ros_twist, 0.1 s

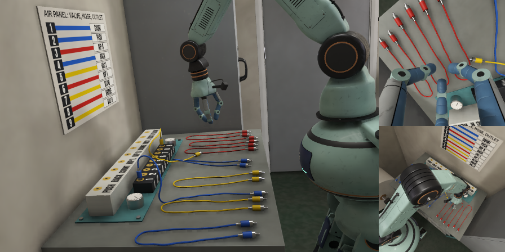R 397 -189 966, -14 -7 -99, 83 53 -16, 24, tips 0 -20 147, 18 10 147, -18 10 146. Base. Camera 253 1000 1271, 18 -95 -26, -98 -16 -11

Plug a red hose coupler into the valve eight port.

twist: {linear: {x: -0.128, y: -0.225, z: -0.070}, angular: {x: -0.12, y: 0.22, z: -1.32}}
gripper: {position: 0.024}
thumb: {thumb_x: 0.000, thumb_y: 0.000, thumb_z: 0.000}
index: {index_x: 0.000, index_y: 0.000, index_z: 0.000}
middle: {middle_x: 0.000, middle_y: 0.000, middle_z: 0.000}
cmd_vel: {linear: {x: 0.000, y: 0.000}, angular: {z: 0.00}}
